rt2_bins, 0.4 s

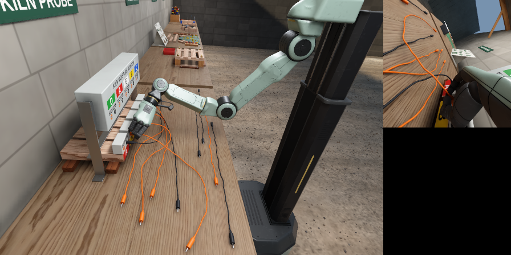R 754 161 64, 48 17 -86, -3 98 18, 0, tips 24 47 127, 25 65 128, 8 53 81, -13 50 72. Base. Camera 535 939 622, -3 -85 -53, -100 0 6

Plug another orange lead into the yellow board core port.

0 122 129 131 128 128 128 229 128 124 129 128 132 129 128 128 129 128 128 130 128 128 128
